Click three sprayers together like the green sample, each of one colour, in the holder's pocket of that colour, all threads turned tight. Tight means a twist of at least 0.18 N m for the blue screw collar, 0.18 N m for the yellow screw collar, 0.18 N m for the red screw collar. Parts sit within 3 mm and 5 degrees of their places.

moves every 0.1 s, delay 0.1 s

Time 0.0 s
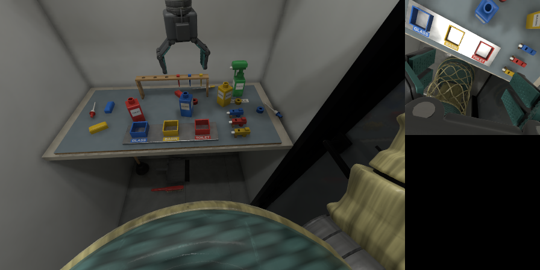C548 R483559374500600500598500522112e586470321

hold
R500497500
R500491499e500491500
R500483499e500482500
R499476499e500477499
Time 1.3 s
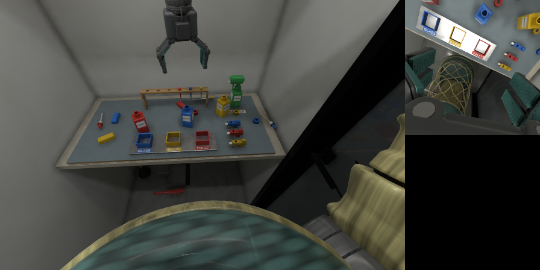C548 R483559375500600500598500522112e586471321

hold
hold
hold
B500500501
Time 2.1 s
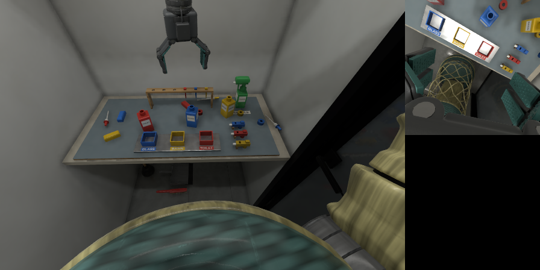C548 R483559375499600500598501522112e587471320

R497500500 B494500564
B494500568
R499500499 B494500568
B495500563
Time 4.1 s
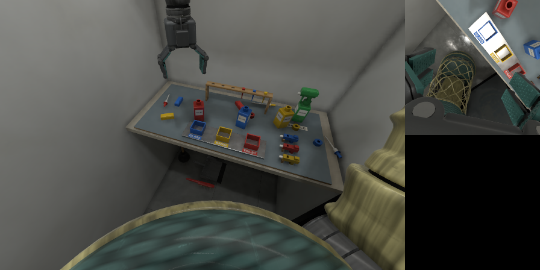C548 R482565377501600494598500522112e579469321

R498523512495501499500e469494501
R499523514496502500500e466494500
R500523517496502500500e463494500
R501522519497503500500e460495500
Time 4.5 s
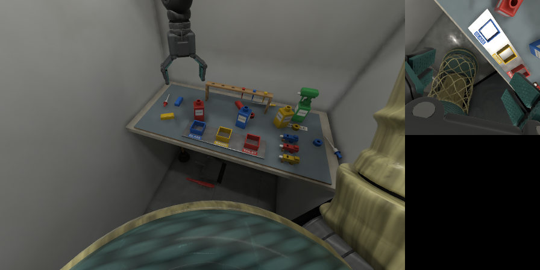C549 R482575383501599486598501519112e566466322

R502521522498503500500e459496498
R504519524500503500500e459497497
R506516525502503500500e459498496
R507512526503503500500e460499494
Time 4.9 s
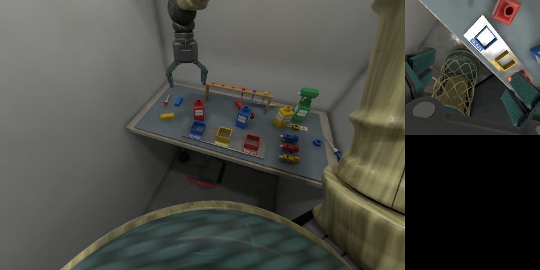C549 R483584393500599483599502515112e549465322

R507509527504503500500e461500494
R507507527505503500500e463501494
R507504526506502500500e466501494
R507501524506501500500e469502493
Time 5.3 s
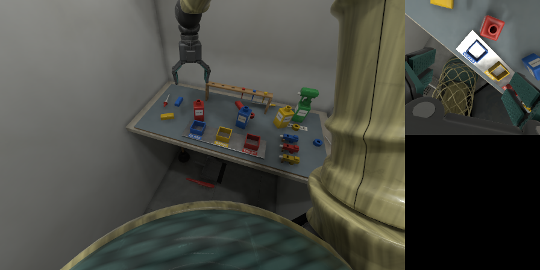C549 R487588405499599489599502510112e532465320

R507499522506501500500e472502494
R506498519506501499500e476502494
R504497515505501499500e481502495
R503498511504501499500e485502496
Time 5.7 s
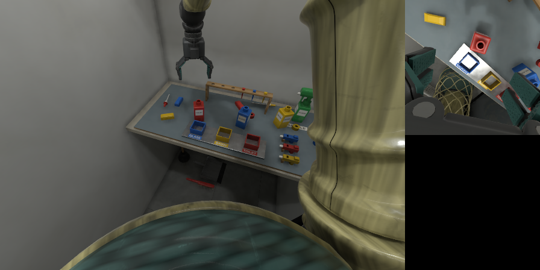C548 R489588414500600497600501509112e520467318

R502498507e490501497
R501499503501500500500e495500498
hold
hold
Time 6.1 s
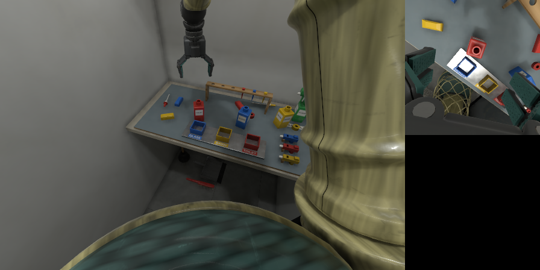C548 R490587417500600500600500508112e516467317

hold
R500494500500500500470
R500491500
R499502500
R500519499
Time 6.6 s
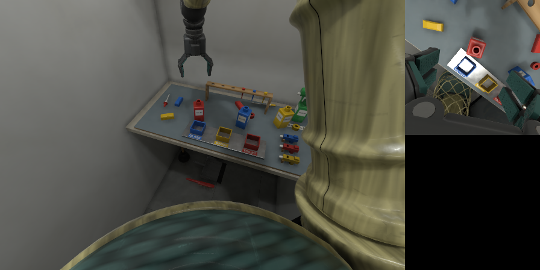C549 R490585417500600500600500508094e516467317

R500538500
R500549500
R499554500
R499551500501499500500
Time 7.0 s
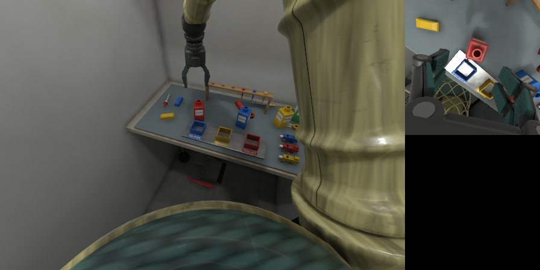C549 R490600417500600499600500508082e514471323

R499540499
R500527499
R499513499
R499503499
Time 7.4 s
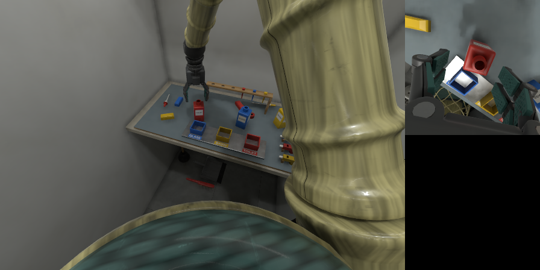C549 R490618417500600500600500509082e512479331

hold
hold
hold
hold
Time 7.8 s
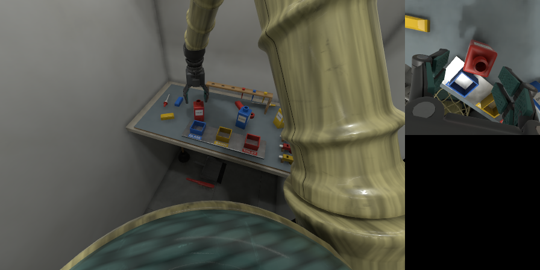C548 R490619417500600500600500509082e512479331

R505501504500501500500
R509504508500502500500
R507514506
R503525502
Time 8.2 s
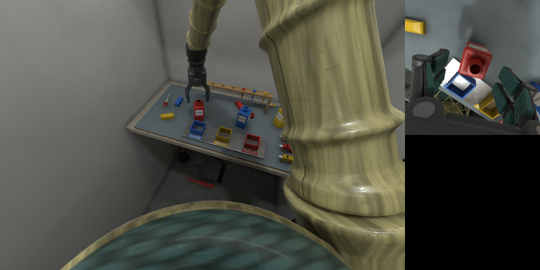C548 R492620419500600500600500508082e513480333

R500529500
R500528500
R501521500
R501513499
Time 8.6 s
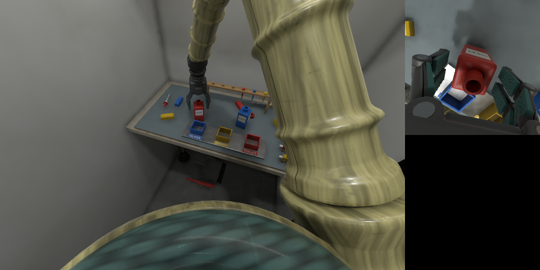C549 R493632419500600500600500508082e512486339

R500505499
hold
R499500500
R499500500500500500460
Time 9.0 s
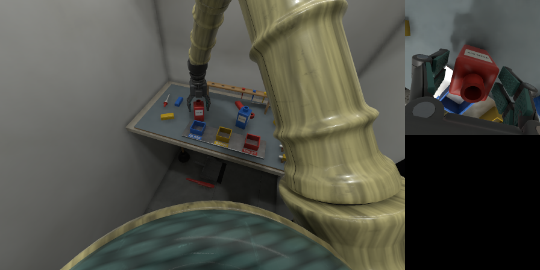C548 R493634419500600500600500508082e511488340

R499500500500500500460
R500500500500500500460
R500500500500500500460
R500500500500500500490
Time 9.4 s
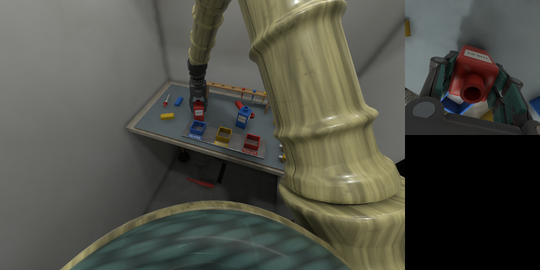C548 R492634419500600500600500508055e511488341

R500500500500500500490
R500500500500500500490
hold
hold
R501500500
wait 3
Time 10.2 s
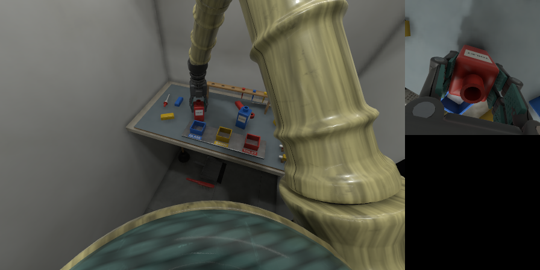C548 R493634419500600500600500508055e512488341

hold
hold
R499500499
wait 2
R499500500
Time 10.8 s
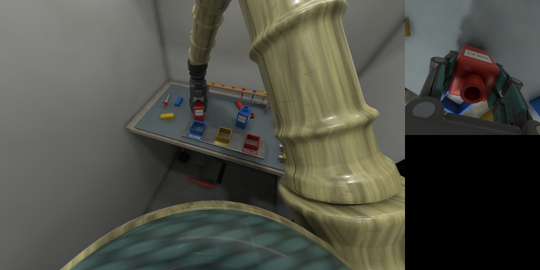C548 R492634419500600500600500508055e511488340

R499500500
R499498500
R499488500
R501476499500501500500
R507463494500506500500
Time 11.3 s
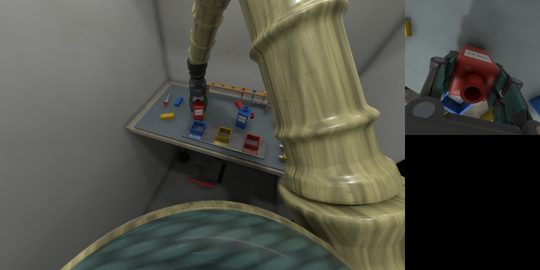C549 R492633419500600500600500508055e512487339

R515456488500513500500
R527462479500524500500
R539475470500534499500
R547488466499540499500
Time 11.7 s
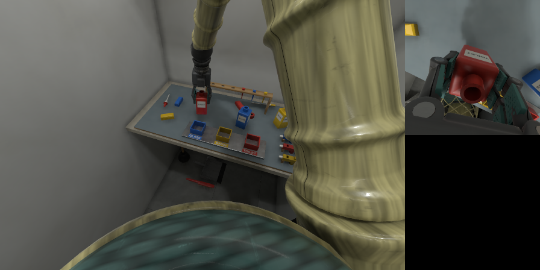C548 R499616414500600501599501487055e513476328

R549496463499543500500
R550500462499545500500
R551500462500545499500
R551500462500544499500e487494482
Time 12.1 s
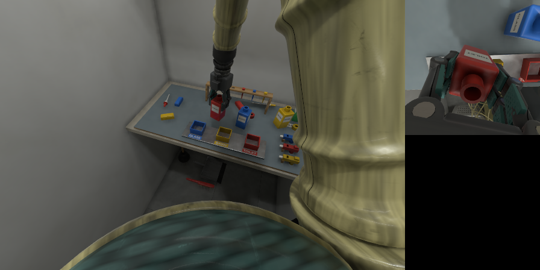C549 R519613398499600500572501431055e512468316

R551500462499544499500e488496485
R549500462499544499500
R549500463499543499500
R543502468499537499500
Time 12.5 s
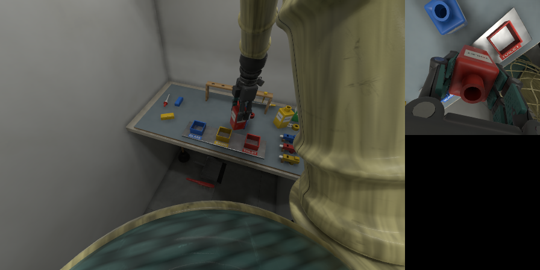C548 R541613381499600500513501401055e509465309

R534506473499530499500
R521514483500519499500
R511518492500510499500
R505512497499504499500
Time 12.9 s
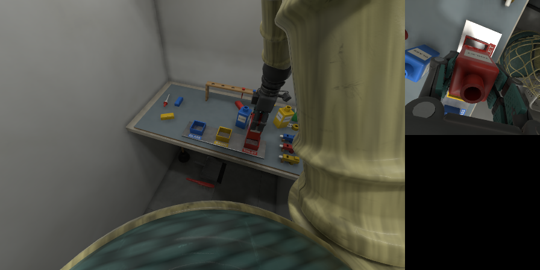C548 R556616370499600500469500405055e510465310

R501504499
hold
hold
R500506501
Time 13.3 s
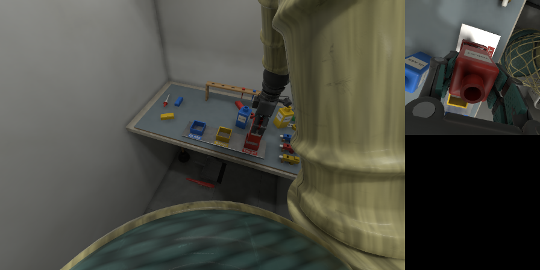C548 R557620369500600500465500406055e510467313

R500511502
R499513501
R499514500
R500517499
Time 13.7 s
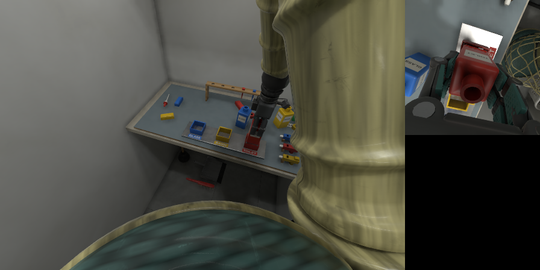C549 R557623369500600499465499406055e511468316

R500518499
R500515500
R499510500
R499504499
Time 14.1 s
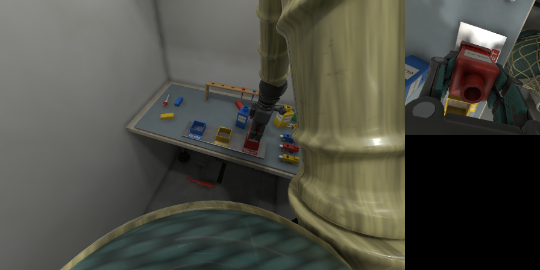C549 R557631369500600499465500406055e515470322

R499502499501499500517
hold
R500502500499500500500
hold
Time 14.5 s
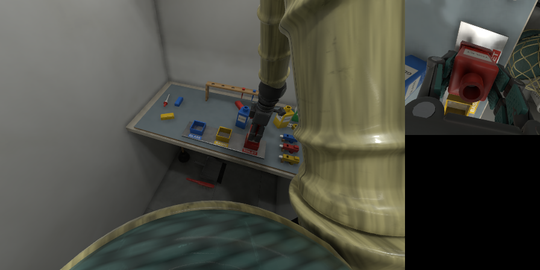C548 R557632370501600501466501406069e517471323

R499499500500500500500
R500499499
hold
hold
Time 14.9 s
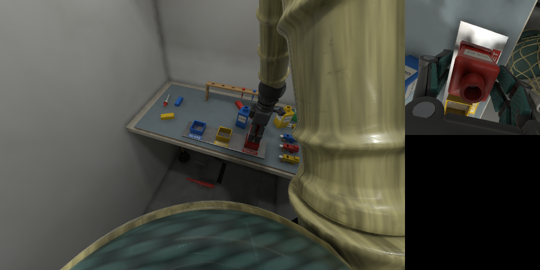C548 R557632369501600500466500406072e516471323

hold
R500487500
R500474500
R500463499
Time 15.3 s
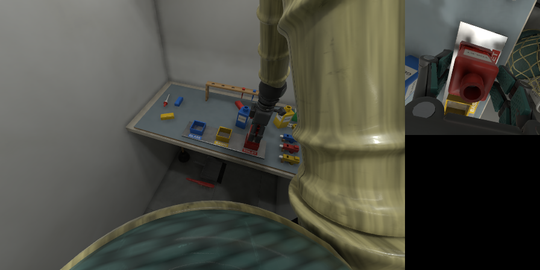C549 R557630369501600500466500406072e515470321

R501459500500500500510
R508465507500497500500
R517475516500494500500
R532488526499489500500
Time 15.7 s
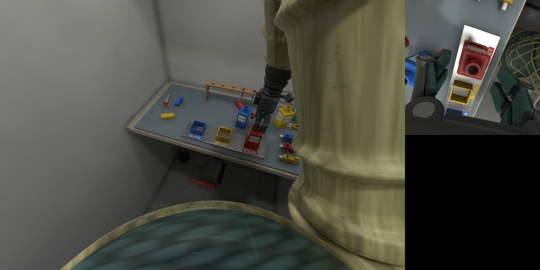C548 R559614371501600500468501405082e510465310

R543497534499485500500
R550501539500483501500
R552501540501482501500
R552501540501482500500
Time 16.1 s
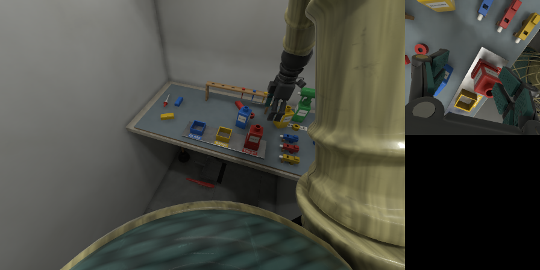C549 R576611384500600499488499401082e526465318

R551501539501482499500
R546504535501484499500
R538507529501487500500
R524513519501492500500
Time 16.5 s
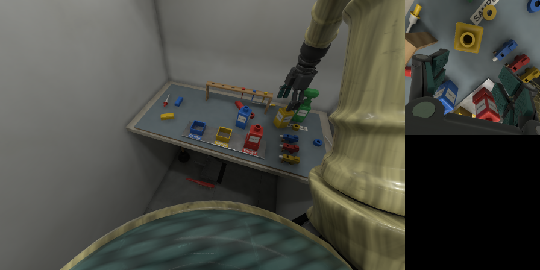C549 R598611400499600500514500401082e548470329

R511518509501496500500
R502513503
hold
hold
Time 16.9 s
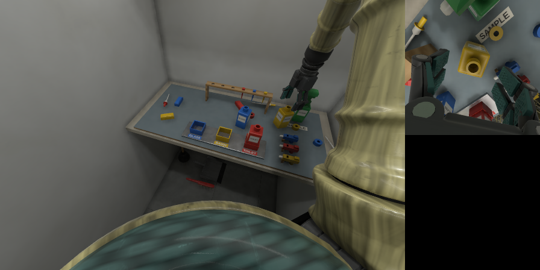C549 R605618405499600500522500402082e557475335

R499499500500500499500
hold
R499502500
R499511499
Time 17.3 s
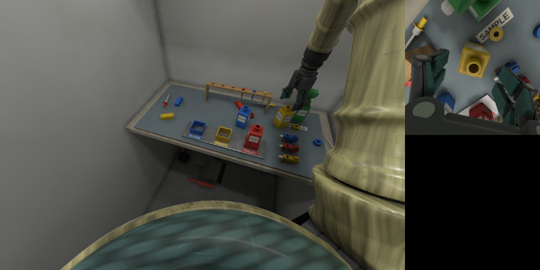C549 R605618406500600500522500402082e556475335

R499522498
R499530498500499500500
R500533499
R500526499
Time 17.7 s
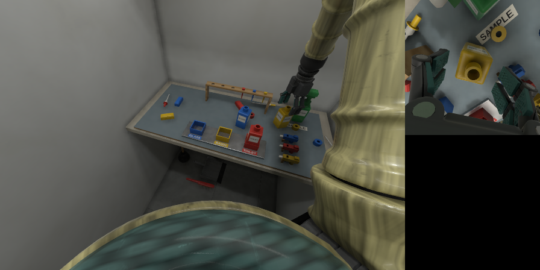C548 R605624406500600500522500402082e558479340

R499517499
R499507499
hold
R500499499
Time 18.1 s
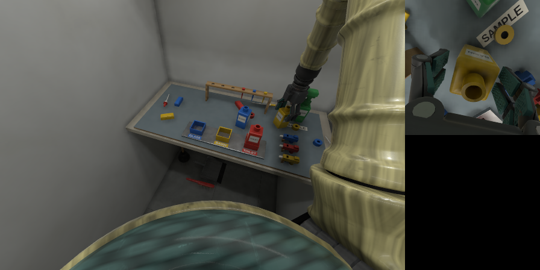C549 R605634405500600500523500403082e560483343

R500499500500500500460
R499500500500500500460
R499500500500500500460
R499500500500500500460
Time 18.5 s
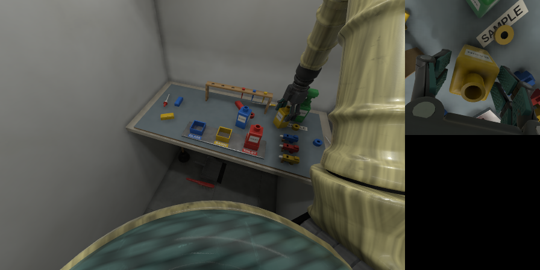C549 R605635405500600500523500403067e561483343

R500500500500500500490
R500500500500500500490
R500500500500500500490
hold
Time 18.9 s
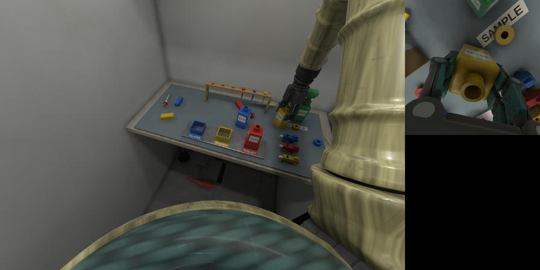C548 R605635405500600500523500403055e561483343

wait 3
R499487500
R498472499e488486487
R495456497500499500500e483478479
R490445496500497500500
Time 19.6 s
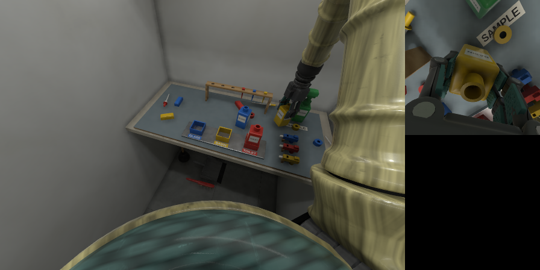C549 R604631405499600500523500403055e558480340

R480441494500493500500
R469445491500489500500
R456456487500484500500
R446467484499481500500
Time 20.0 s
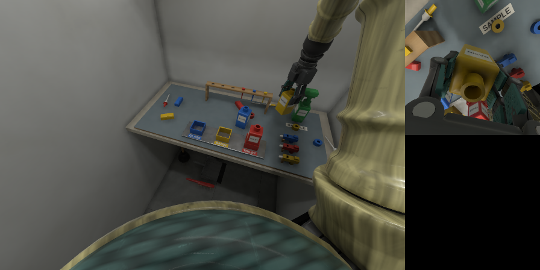C548 R596605403499600501533501405055e549468326

R441480482499480500500
R438490482499478500500
R438497482499477501500
R437499482500478501500
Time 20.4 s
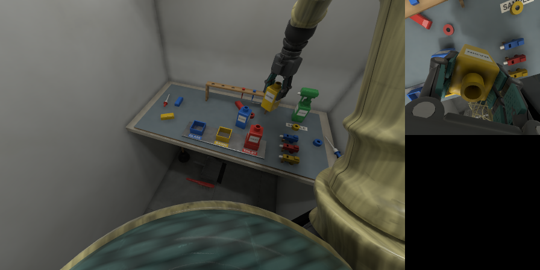C548 R572595395500600500559500420055e537459311

R435501481500478501500
R435504481500477501500
R438515482499478501500
R444528484499480501500
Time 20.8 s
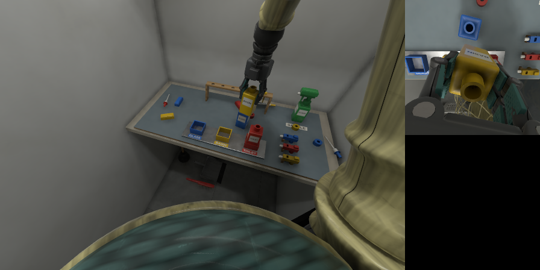C548 R544596388500600501583500444055e530455301

R458541488500485501500
R472549492500490501500
R485543496500495501500
R494532498500498501500
